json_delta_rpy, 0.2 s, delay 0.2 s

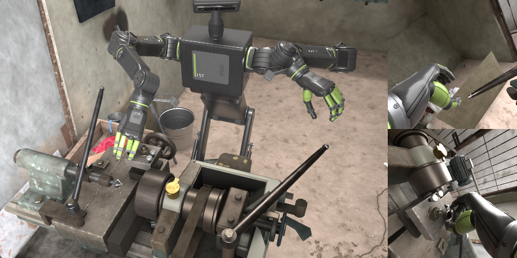R 664 -81 1174, 20 -33 -92, 94 32 9, 19, tips 15 26 124, 21 78 125, 5 41 112, -12 92 122, -27 92 108. L 442 469 1274, 18 38 -91, -40 -81 -42, 47, tips 15 -16 124, 21 -77 125, 3 -78 125, -12 -79 122, -27 -80 109. Camera 1326 412 1940, -70 -29 -66, -35 94 -4

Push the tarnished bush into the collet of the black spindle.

{"right": {"position": {"x": -0.3, "y": -0.3, "z": -0.1}, "rotation": {"roll": -6.4, "pitch": -3.8, "yaw": 3.0}}, "left": {"position": {"x": -0.1, "y": -0.3, "z": 0.2}}}
